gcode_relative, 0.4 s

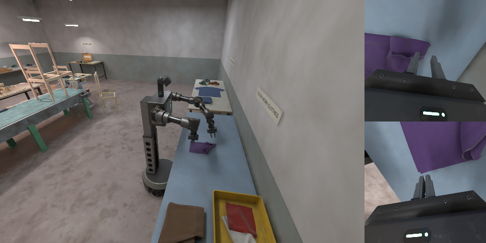R 434 -149 111, 0 0 -100, 100 -1 0, 4. L 662 29 113, 27 0 -96, 96 0 27, 29. Base. Camera 506 -1493 1180, -13 85 -50, 99 16 2

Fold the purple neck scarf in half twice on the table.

T1 G91 G1 X12.4 Y6.9 Z-10.3 A0.1 B0.1 C0.0 S0.0
T2 G91 G1 X-59.1 Y-6.3 Z11.4 A-0.1 B4.5 C-0.1 S23.0
